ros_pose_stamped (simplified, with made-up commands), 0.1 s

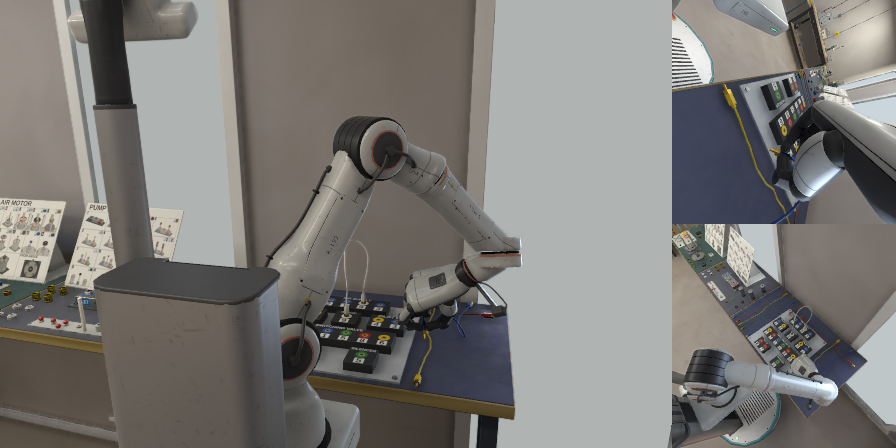R 506 -187 915, 48 16 -86, -29 96 2, 0, tips 25 52 155, 26 78 157, 10 63 92, -15 60 82, -31 58 75. Base. Camera -601 -310 1477, 92 28 -26, 29 -96 -2
pose: {position: {x: 0.5059, y: -0.1875, z: 0.9151}, orientation: {x: -0.137, y: 0.956, z: 0.047, w: 0.256}}
gripper: {position: 0.0000}
thumb: {thumb_x: 0.0248, thumb_y: 0.0516, thumb_z: 0.1548}
index: {index_x: 0.0260, index_y: 0.0777, index_z: 0.1573}
middle: {middle_x: 0.0095, middle_y: 0.0631, middle_z: 0.0923}
ring: {ring_x: -0.0146, ring_y: 0.0597, ring_z: 0.0822}
little: {little_x: -0.0310, little_y: 0.0582, little_z: 0.0746}
base: {forward: 0.0000, left: 0.0000, turn_left: 0.000}

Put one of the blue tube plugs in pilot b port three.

pose: {position: {x: 0.5308, y: -0.1680, z: 0.9221}, orientation: {x: -0.144, y: 0.931, z: 0.056, w: 0.332}}
gripper: {position: 0.0005}
thumb: {thumb_x: 0.0268, thumb_y: 0.0676, thumb_z: 0.1468}
index: {index_x: 0.0289, index_y: 0.0633, index_z: 0.1488}
middle: {middle_x: 0.0095, middle_y: 0.0632, middle_z: 0.0906}
ring: {ring_x: -0.0145, ring_y: 0.0606, ring_z: 0.0805}
little: {little_x: -0.0304, little_y: 0.0581, little_z: 0.0747}
base: {forward: 0.0000, left: -0.0001, turn_left: 0.000}
